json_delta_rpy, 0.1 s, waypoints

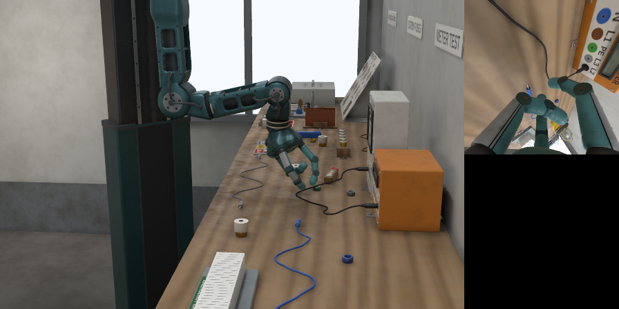R 339 208 931, 56 13 -82, 82 5 57, 32, tips 0 30 107, 19 11 152, -19 11 152. Base. Camera 1477 -752 1398, -81 53 -25, 55 83 -2

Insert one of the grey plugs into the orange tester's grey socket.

{"arm": {"position": {"x": -69.2, "y": -50.1, "z": 0.0}, "rotation": {"roll": -2.2, "pitch": 4.1, "yaw": -24.8}, "thumb": {"thumb_x": 0.0, "thumb_y": 0.0, "thumb_z": -0.7}, "index": {"index_x": -0.2, "index_y": 0.1, "index_z": 0.0}, "middle": {"middle_x": 0.5, "middle_y": -0.1, "middle_z": -0.4}}, "base": {"forward": 0.1, "left": 0.0, "turn_left": 0.0}}
